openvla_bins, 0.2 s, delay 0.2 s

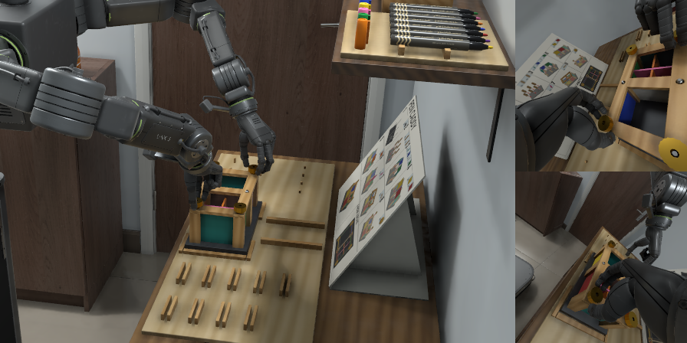R -122 57 1568, -4 90 42, 26 -40 88, 31, tips 12 18 104, 20 61 105, 5 61 105, -8 34 55, -18 33 49. L -9 -12 1717, -5 89 45, -69 -35 63, 31, tips 13 -17 104, 20 -62 105, 5 -61 105, -8 -34 55, -18 -33 48. Base. Camera 868, 4 -90 -44

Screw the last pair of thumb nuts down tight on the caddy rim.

129 129 129 131 64 98 77 129 131 128 128 125 128 128 124 128 128 128 128 128 128 128 127 129 128 131 71 99 76 128 124 128 128 131 128 128 132 128 128 128 128 128 128 128 128 128 128
